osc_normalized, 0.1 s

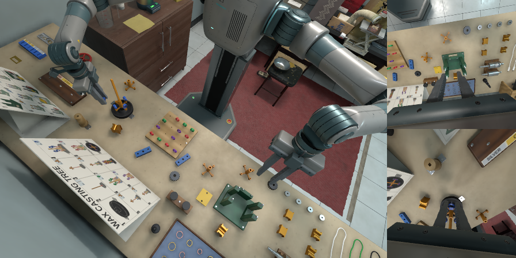R 670 -276 946, -13 17 -98, -77 -63 -1, 21. L 604 454 1120, 26 0 -97, 0 100 0, 35. Base. Camera 906 287 1696, -44 -18 -88, -58 81 12

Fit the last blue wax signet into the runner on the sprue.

[-0.070, 0.019, -0.009, 0.002, -0.004, -0.229, 1.00, -0.001, -0.003, 0.002, 0.000, 0.000, 0.000, 0.45, 0.000, 0.000, 0.000]
